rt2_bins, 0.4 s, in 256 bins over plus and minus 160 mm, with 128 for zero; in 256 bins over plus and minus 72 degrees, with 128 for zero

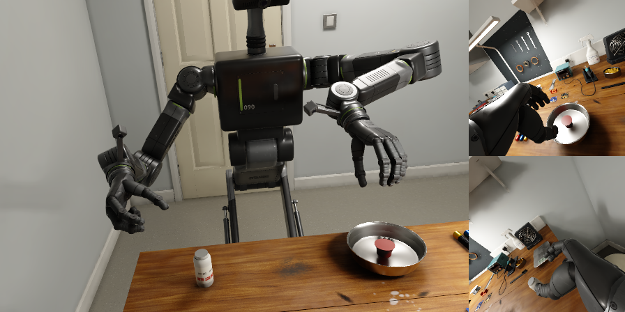R 647 -294 133, 51 81 -29, 84 -54 -2, 56, tips 15 11 124, 24 82 125, 6 82 125, -10 40 66, -22 40 59. L 623 168 149, 47 -5 -88, -83 -35 -43, 50, tips 15 -14 124, 21 -79 126, 4 -80 126, -13 -80 121, -28 -82 109. Camera 1306 -130 518, -92 2 -39, 5 100 -8

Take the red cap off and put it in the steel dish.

1 128 128 128 128 128 128 105 128 128 128 128 128 128 128 128 128 128 128 128 128 128 128 128 128 128 128 128 128 122 128 128 128 128 128 128 128 128 128 128 128 128 128 128 128
